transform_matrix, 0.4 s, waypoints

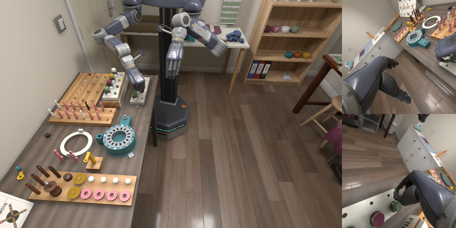R 584 25 943, 0 0 -100, 58 81 0, 3, tips 15 34 125, 16 59 126, 6 45 63, -10 43 56, -22 41 51. L 560 205 1097, 0 0 -100, -100 0 0, 96, tips 15 12 123, 21 -106 124, 4 -106 125, -13 -107 122, -28 -104 102. Base. Camera 1361 421 1629, -67 -18 -72, -27 96 1
right matrix: -0.814 0.581 -0.005 0.584 0.581 0.814 0.000 0.025 0.004 -0.003 -1.000 0.943; gripper: 0.003; thumb: 0.015 0.034 0.125; index: 0.016 0.059 0.126; middle: 0.006 0.045 0.063; ring: -0.010 0.043 0.056; little: -0.022 0.041 0.051
left matrix: 0.000 -1.000 -0.002 0.560 -1.000 0.000 -0.001 0.205 0.001 0.002 -1.000 1.097; gripper: 0.096; thumb: 0.015 0.012 0.123; index: 0.021 -0.106 0.124; middle: 0.004 -0.106 0.125; ring: -0.013 -0.107 0.122; little: -0.028 -0.104 0.102
base: 0.000 0.000 0.000

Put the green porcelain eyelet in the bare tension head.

right matrix: -0.839 0.545 0.001 0.583 0.545 0.839 0.005 0.025 0.002 0.005 -1.000 0.902; gripper: 0.000; thumb: 0.017 0.047 0.121; index: 0.018 0.046 0.122; middle: 0.006 0.046 0.063; little: -0.021 0.041 0.051
left matrix: 0.000 -1.000 -0.002 0.560 -1.000 0.000 0.000 0.205 0.000 0.002 -1.000 1.097
